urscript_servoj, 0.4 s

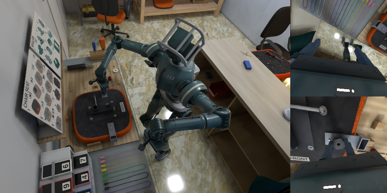R joints 84 61 -98 104 84 -78 38, 442 -306 113, 0 0 -100, 9 -100 0, 34. L joints -29 130 36 89 124 -91 21, 449 367 385, 0 0 -100, 0 -100 0, 110. Torso joints 450. Base. Camera 732 640 1277, -37 -50 -78, -85 52 7
servoj([1.4676, 1.0721, -1.7055, 1.8111, 1.4642, -1.3637, 0.6624]) # right
rq_move(177) # right
servoj([-0.5023, 2.2620, 0.6282, 1.5586, 2.1631, -1.5845, 0.3728]) # left
rq_move(0) # left
set_torso([0.450])
set_base([0.000, 0.000, 0.0000])

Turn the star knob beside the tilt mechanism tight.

servoj([1.4617, 1.0709, -1.7013, 1.8047, 1.4634, -1.3658, 1.5670]) # right
rq_move(255) # right
servoj([-0.5039, 2.2599, 0.6265, 1.5639, 2.1605, -1.5795, 0.3753]) # left
set_torso([0.452])
set_base([0.000, 0.000, -0.0004])
